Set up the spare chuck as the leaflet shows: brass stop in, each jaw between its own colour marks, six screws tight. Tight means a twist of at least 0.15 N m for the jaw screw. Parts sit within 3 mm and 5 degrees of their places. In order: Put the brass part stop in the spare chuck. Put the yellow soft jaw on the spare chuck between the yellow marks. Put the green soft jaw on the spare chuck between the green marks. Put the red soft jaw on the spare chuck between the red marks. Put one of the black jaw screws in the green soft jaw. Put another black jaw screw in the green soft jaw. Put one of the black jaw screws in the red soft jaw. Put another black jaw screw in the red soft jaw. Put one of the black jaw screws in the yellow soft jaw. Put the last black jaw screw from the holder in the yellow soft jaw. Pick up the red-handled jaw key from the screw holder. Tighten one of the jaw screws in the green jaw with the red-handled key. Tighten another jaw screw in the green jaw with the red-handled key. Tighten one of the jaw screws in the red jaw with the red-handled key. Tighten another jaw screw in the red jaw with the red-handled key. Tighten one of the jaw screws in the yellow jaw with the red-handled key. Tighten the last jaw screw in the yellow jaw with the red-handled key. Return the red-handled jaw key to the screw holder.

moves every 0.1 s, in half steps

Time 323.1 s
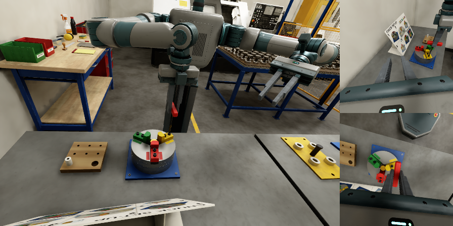C534 R511586383500600500595500531017e438530425 L583555364437554445435500576032e689529457

R499498503500408500500
R499498503500452500500
hold
hold
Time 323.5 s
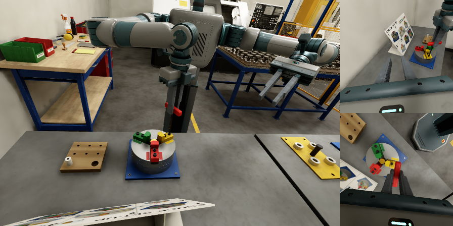C534 R511586383500600500576500566017e438530425 L583555364437554445435500576032e689529457

hold
R497500503
R497504503
R497508503
R499512503500506500500
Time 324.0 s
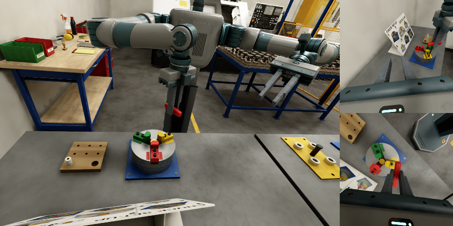C534 R511587383500600500575500566017e438531425 L583555364437554445435500576032e690529457

R499508503500542500500
R499504503500584500500
R499500503500616500500
R499498503500626500500
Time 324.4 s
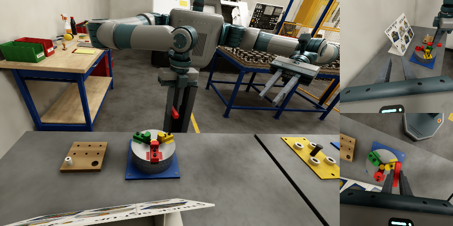C534 R512588383500600500597500523017e438532425 L583555364437554445435500576032e690529457

R499498503500628500500
R499498503499630498500
R496498502499630498500
R496498502499630498500
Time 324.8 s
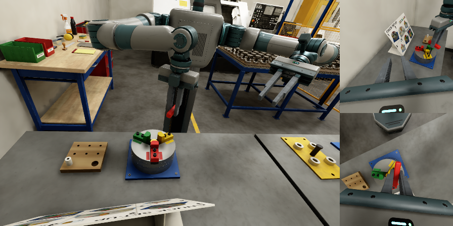C534 R512589383500600500586500448017e438532425 L583555364437554445435500576032e689529457

R496498502499630498500
R499498503500630500500
R499498503500630500500
R499498503500630500500
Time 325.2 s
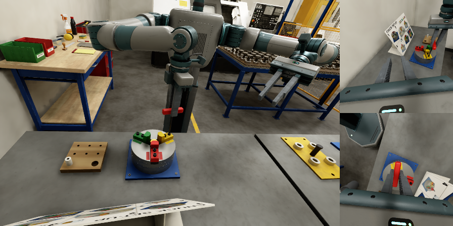C534 R512589383500600500525500403017e439533425 L583555364437554445435500576032e689529457

R497498503499630498500
R496498502499630498500
R496498502500630500500
R498498501500630500500
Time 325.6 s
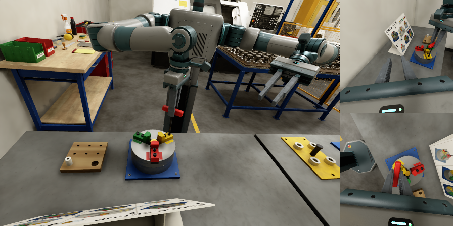C534 R511589383501600500450500414017e438534425 L583555364437554445435500576032e689529457

R499498503500630500500
R499498503498628501500
R497498503498628501500
R497498503500630500500
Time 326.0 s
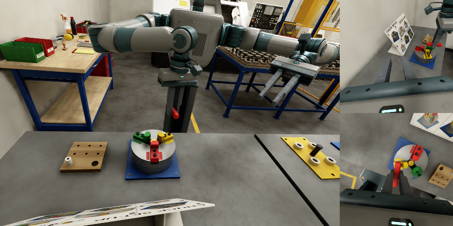C534 R512589383500600500407500464017e439535425 L583555364437554445435500576032e689529457

R496498502500630500500
R497498503500630500500
R497498503500630500500e504498498
R497498503500624500500e501476497
